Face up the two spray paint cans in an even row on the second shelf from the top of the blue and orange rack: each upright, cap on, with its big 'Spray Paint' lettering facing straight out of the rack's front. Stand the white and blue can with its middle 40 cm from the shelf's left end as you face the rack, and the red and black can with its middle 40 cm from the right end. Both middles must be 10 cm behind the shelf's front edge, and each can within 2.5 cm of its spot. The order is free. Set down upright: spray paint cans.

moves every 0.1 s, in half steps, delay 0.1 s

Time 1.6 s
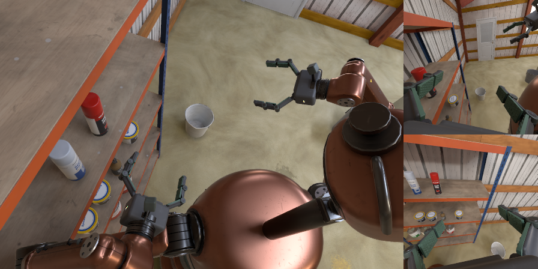C560 R577658395421547540526467591138e703674368 L499669318516529594590536474138e424708257

hold
R500494500 L500494500e498490512
R500480500e494490509 L500480500e492470531
R500460500e489478514 L500462500e489446547
R500444500e484468519 L500444500e488424553
R500444500e487460516 L500442500e491424547
R500440500e490454512 L500440500e494422546
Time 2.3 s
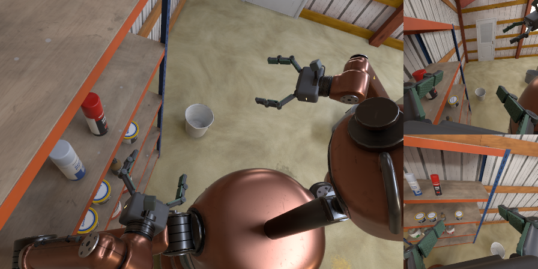C560 R577654395421547540526467591138e701672369 L499664318516529594590536474138e423701263

R502446498e494456509 L500446498e494428544
R500456498e499460506 L502456498e495436548
R500474500e499476506 L500472500e496454544
Le498474530
hold
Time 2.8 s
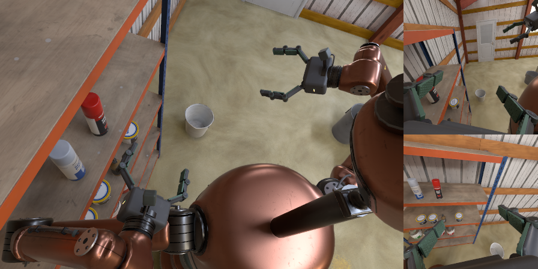C560 R577644395421547540526467591138e700663371 L499654317516529594590536474138e422688272

hold
hold
R496498497500500500497
R481510494498500498500
R457522490494498497494
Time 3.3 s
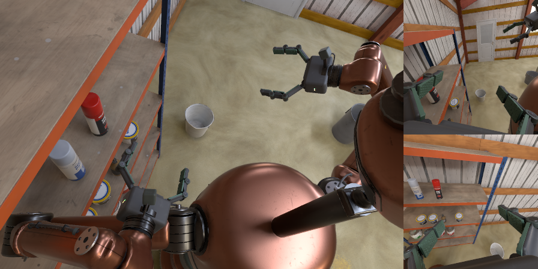C560 R577643395421547540526467591138e700663371 L499654317516529594590536474138e421687273

R426540482489498494500
R401554475485496491496
R385564473484496489500
R378568469484496489496
R378570467484496489500
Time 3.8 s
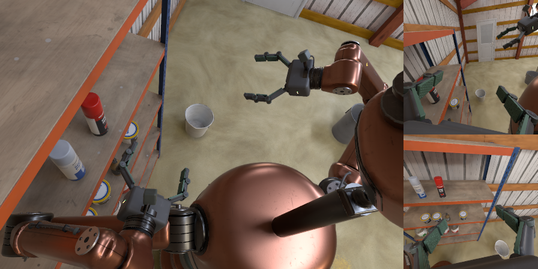C560 R564651392422553535523472593128e688661380 L499654318515529594590536474138e421686273

R380572466484496489497
R382572466484496489500
R380572466484496489497
R380572466484496489500
R378572465484496489496
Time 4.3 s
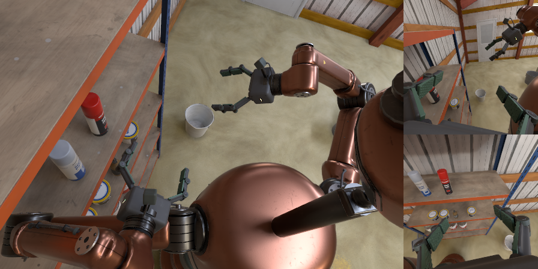C560 R540665386426562526519481596119e665658392 L499654318515529594590536474138e421686273

R380572468484496489500
R380570468483496491496
R380570468483496491500
R378568467483496491497
R378568469483496491500
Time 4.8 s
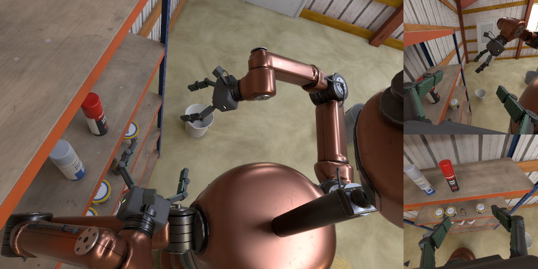C560 R516679380431570517515491598111e639660397 L499654318515529594590536474138e421686273

R377566471485496491497
R375564473489496494500
R375562475494498497496
R372558476
R372554478
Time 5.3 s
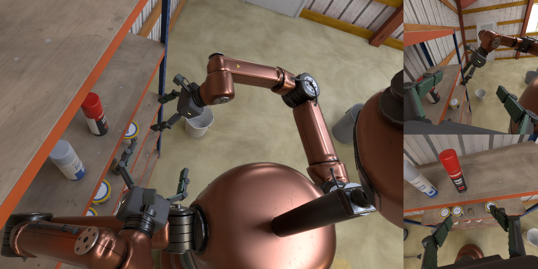C560 R491692374435576508512500599102e614664396 L499654318515529594590536474138e421686273

R377548481
R386542487
R404534490
R424524494
R452514497
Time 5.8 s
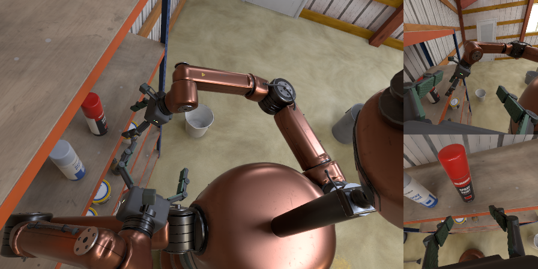C560 R468702371436576508512500599101e593667389 L499654318515529594590536474138e421686273

hold
hold
R500498502
hold
hold
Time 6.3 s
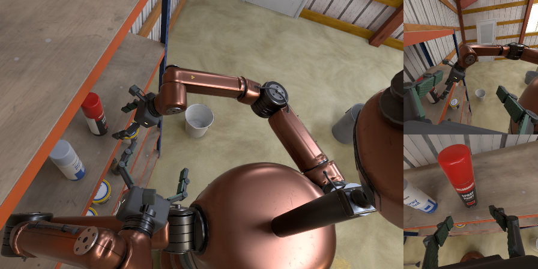C560 R462704370435576508512499599101e588668386 L499654318516529594590536474138e421687273

hold
hold
R502498500
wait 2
R477502504
R450506507
R423512510
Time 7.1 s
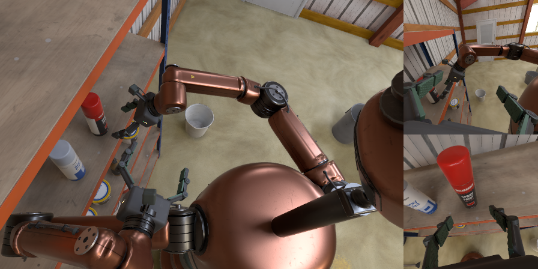C560 R460704371435575508512500599101e587668386 L499654318516529594590536474138e421687273

R408514511
R406512511
R413510510500500500460
R429506509500500502460
R446504508502500502460
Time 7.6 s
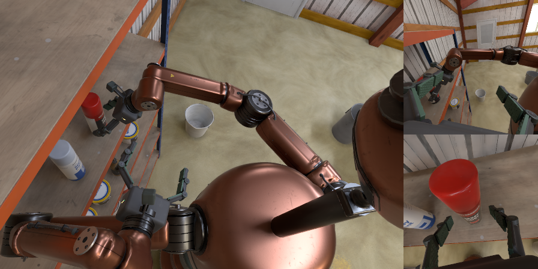C560 R443706373436576508512500599099e573670376 L499654318515529594590536474138e421686273

R466502506502500502460
R483500503502500502464
hold
hold
hold
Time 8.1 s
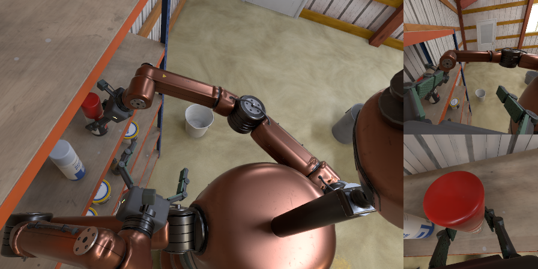C560 R437707374435576508512500599064e566670369 L499654318516529594590536474138e421687273

hold
hold
hold
R500488500
R501480506500502500500
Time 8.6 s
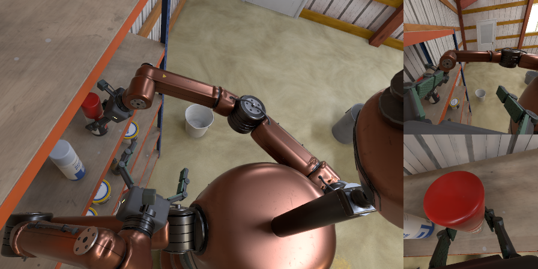C560 R437707374435576508512500599063e566670369 L499654318516529594590536474138e421687273

R504474535500508500500
R510474569500516500500
R516480603500522500500 L504500499
R518486621500524502500
R518492623500526502500
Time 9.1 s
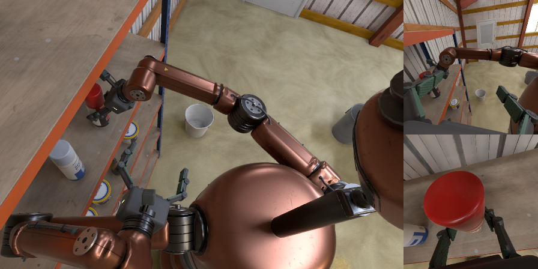C560 R438703384436576513520500598063e566668368 L499654317516529594590536474138e421687273

R517498617502524502500
R514500600502522500500
R512502579502518500500
R509500552
hold
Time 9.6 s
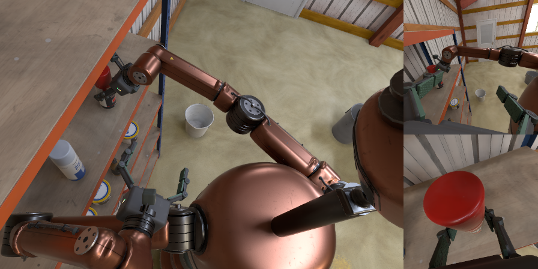C560 R440704405438576522534500594063e564667367 L499654318516529594590536474138e421687273

hold
hold
hold
hold
hold
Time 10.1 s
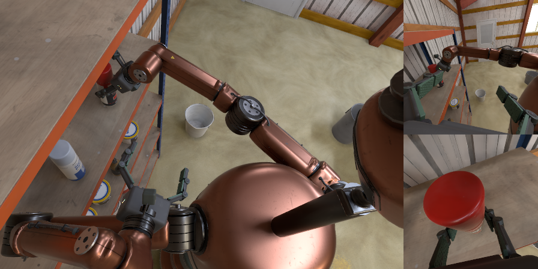C560 R441704407438575523535500594063e564667366 L499654318516529594590536474138e421687273

R502504498
R503510496
R505514497
R505512497
R504508499
hold
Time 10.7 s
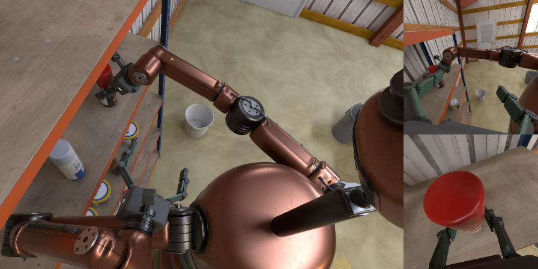C560 R441706407438575523535500594063e564668367 L499654318516529594590536474138e421687273

hold
R502498498500500500538
hold
hold
R504498499
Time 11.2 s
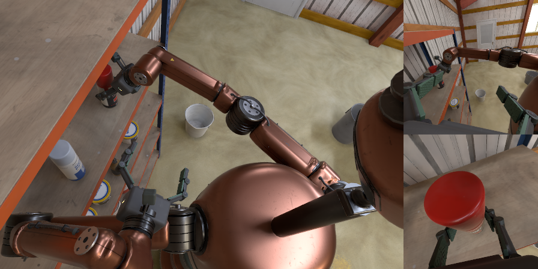C560 R441707407438575523535500594069e564668367 L499654317516529594590536474138e421687273

R524498492
R550498483
R587496471
R615496460e627498603
R630494455e631496595
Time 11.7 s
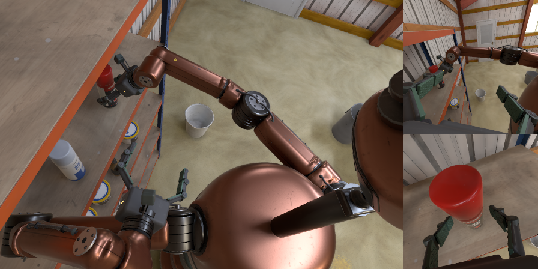C560 R446706405438575524535500594101e572668375 L498654317516529594590536474138e421687274

R633494451
R618492455
R597494461
R566498476
hold
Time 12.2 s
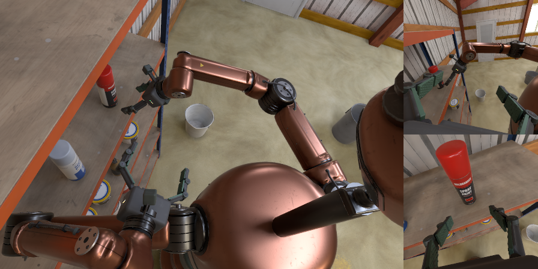C560 R469705396438575524535499594101e596667390 L499654317516529594590536474138e421687274

hold
hold
R500498498
hold
hold
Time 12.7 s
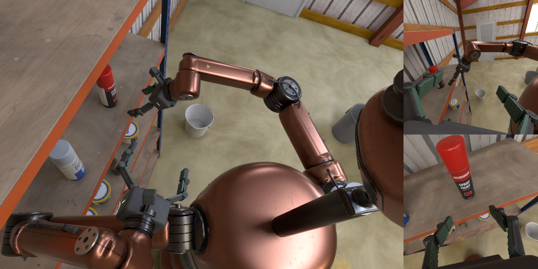C560 R474705395438575523535500594101e600666392 L499654317516529594590536474138e421687274

hold
R494498487500492502500
R485498471499482504500
R475498451499468506500
R467498435499458508500
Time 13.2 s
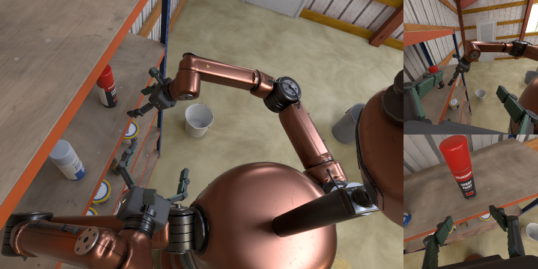C560 R473704393437575521532500595101e600667392 L499654318516529594590536474138e421687274

R463498426498452510500
R463498424498450512500
R464496422497450514500
R464496422497450514500
R464496422498450512500
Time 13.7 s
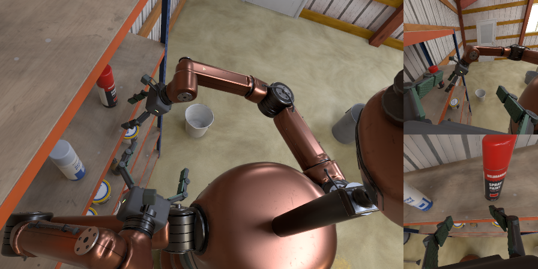C560 R466704380430571500502502600101e597675391 L499654318516529594590536474138e421686274

R462496420498448512500
R460498419498448512500
R456498419497448514500
R453498416497448514500
R449496415498450512500
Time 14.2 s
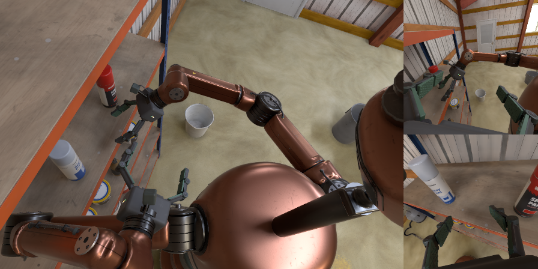C560 R458704364429566474468503595101e588685386 L499654318516529594590536474138e421686274

R447498415498452512500
R446498421498456510500
R452500432498464510500
R459498446499472508500
R474498465499482506500
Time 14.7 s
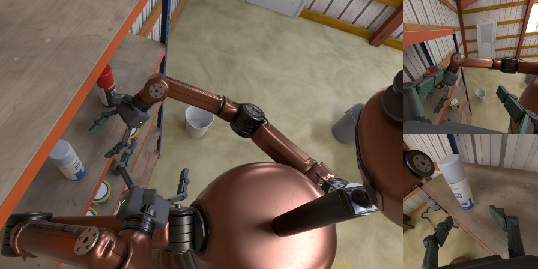C560 R448703348437560451439501579101e573689375 L499654317515529594590536474138e421686274

R487498481
hold
hold
hold
hold
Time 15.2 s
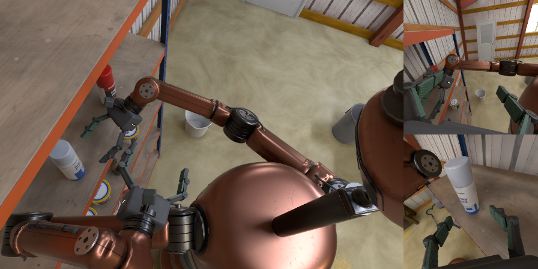C560 R444703344440558446433500574101e567688370 L499654318516529594590536474138e421686274

R483504483
R464506465
R443510445
R432512437
R436512439e443470433
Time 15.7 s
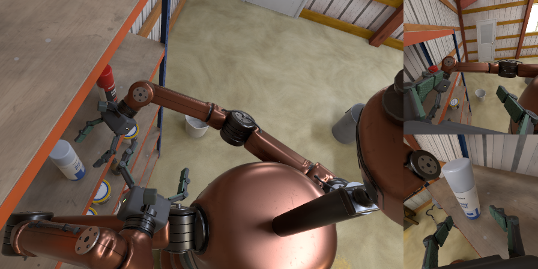C560 R439704339440558445433500574101e563687365 L499654318516529594590536474138e421686274

R447508447e455458445
R457506459502500500460e468448455
R465502469502500500460e474444463
R470504474502502500460e483444472
R474498485500504502460e491454484
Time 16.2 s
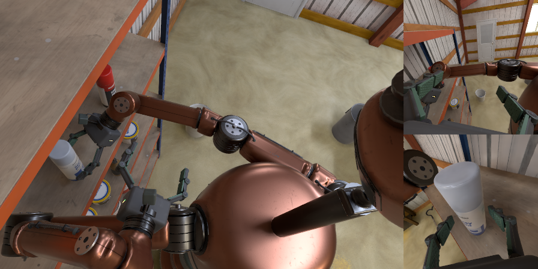C560 R429707329441559445432500573093e554679354 L499654318516529594590536474138e421687274

R483498493500504502464e497470493
Re500488500
hold
hold
R502498500
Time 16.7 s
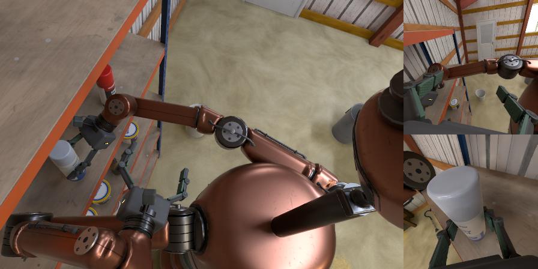C560 R426707328440559446433499574063e553673351 L499654318516529594590536474138e421687273

R502498500
hold
hold
R504488501
R507480497
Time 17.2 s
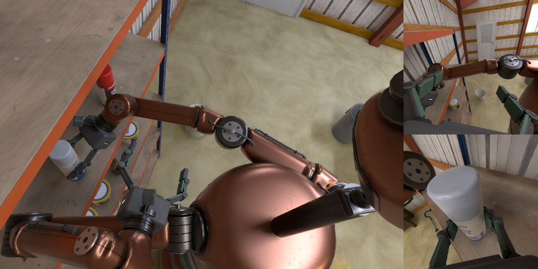C560 R426706328440559446433499575063e553673351 L499654317516529594590536474138e421687273

R516476489498508500500
R530478479500514500500
R540480471500520500500
R533482465500528500500
R515488462498534500500
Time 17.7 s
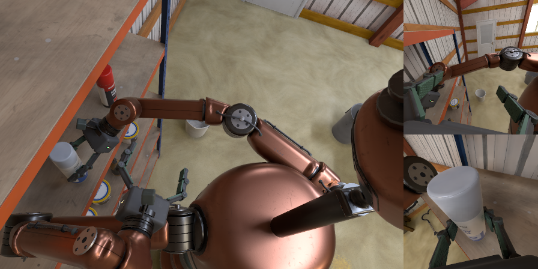C560 R429704324436559452439499580063e559666359 L499654318516529594590536474138e421687273

R478494465498538500500
R446500474500536500500
R430502485500530500500
R434504496500524500500
R455500500
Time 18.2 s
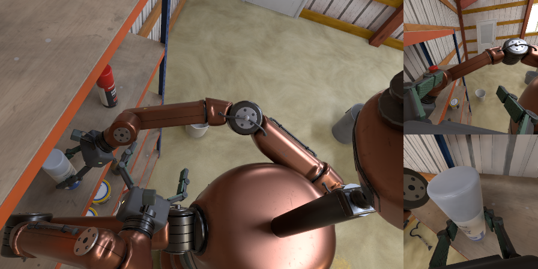C560 R422703319427559467459500591063e559656357 L499654317516529594590536474138e421687273

R479498502500508502500
hold
hold
hold
R502496500
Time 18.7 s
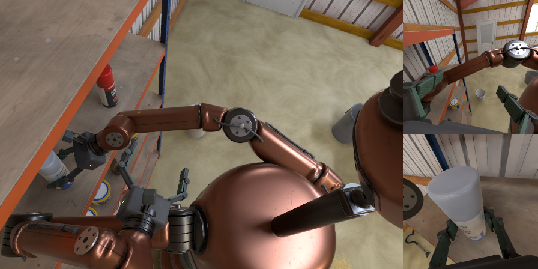C560 R418704319425559471464500593063e555658351 L499654318516529594590536474138e421687273

R502498500
R502504502
R501510504
R501514504
R501512504
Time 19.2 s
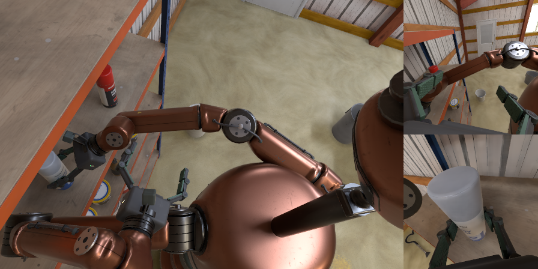C560 R418705319425559470464500593063e555658351 L499654317516529594590536474138e421687273

hold
hold
hold
R504498499500500500539
hold
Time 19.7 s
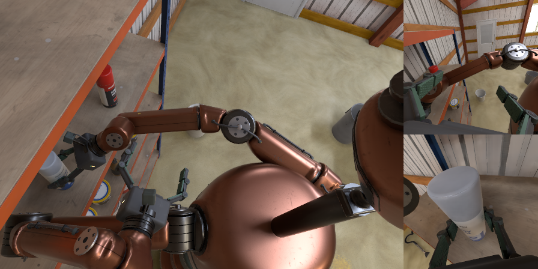C560 R418706320425559471464500593063e555660351 L499654317516529594590536474138e421687273

hold
R506500501
R525500509
R551498520
R586496532
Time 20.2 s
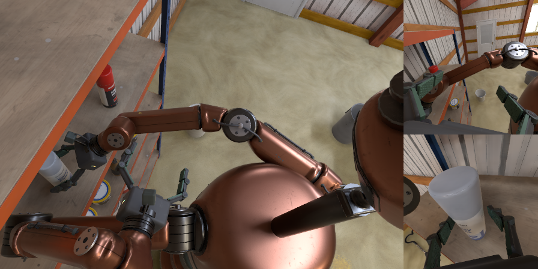C560 R419706320425559471464500593097e555659352 L499654317516529594590536474138e421687273

R612494543500500500500
R627492548
R629492548
R616490542
R595492534
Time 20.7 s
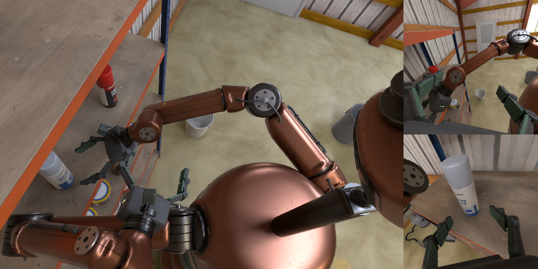C560 R440705329424558471464499593102e571648368 L499654318516529594590536474138e421687274

R565494522
hold
hold
hold
hold
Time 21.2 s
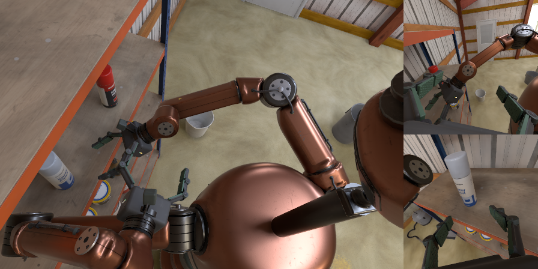C560 R451704332424559471464500593102e582644375 L499654318516529594590536474138e421687273

hold
hold
hold
hold
hold
hold
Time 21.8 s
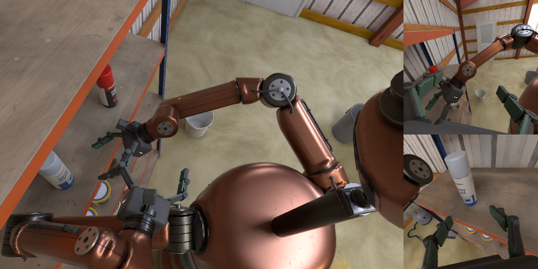C560 R451704332425559471464500593102e582644375 L499654318516529594590536474138e421687273

hold
R502500500
hold
hold
hold
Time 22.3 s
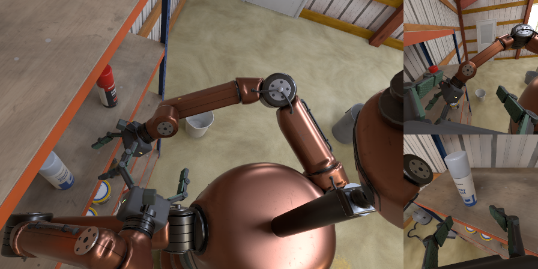C560 R450704332425559471464500593102e582644375 L499654317516529594590536474138e421687273

done
